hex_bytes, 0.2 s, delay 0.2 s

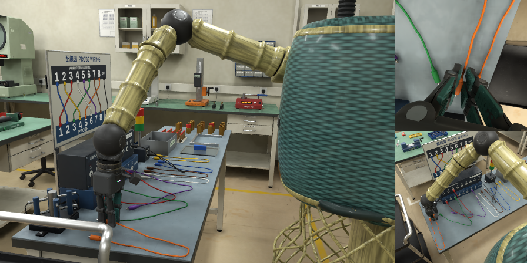R -239 443 801, -5 100 1, -27 0 -96, 11. Base. Camera 492, 1 22 97, 100 -3 0

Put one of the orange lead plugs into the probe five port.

7B475760B7F77F37D7FFF800800800
